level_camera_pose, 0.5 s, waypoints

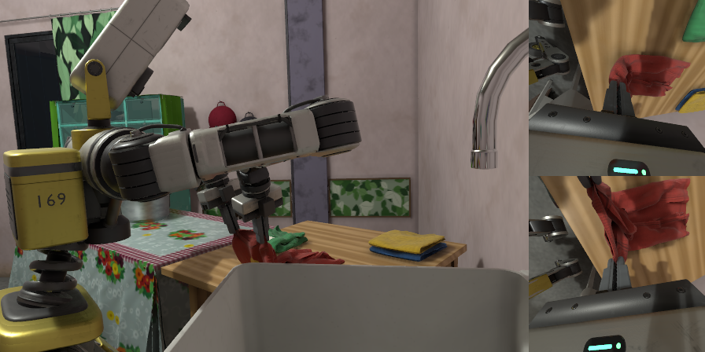R -17 269 999, 7 95 31, 80 -24 55, 4. L -93 269 1099, 28 96 -1, 80 -22 55, 3. Base. Camera 400, -1 12 99, 100 5 0
R496567500507595531580476555004 L477567525528596499580478555003 B500500500

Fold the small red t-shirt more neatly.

R510563510512593534579470554002 L491563535534594502579470554001
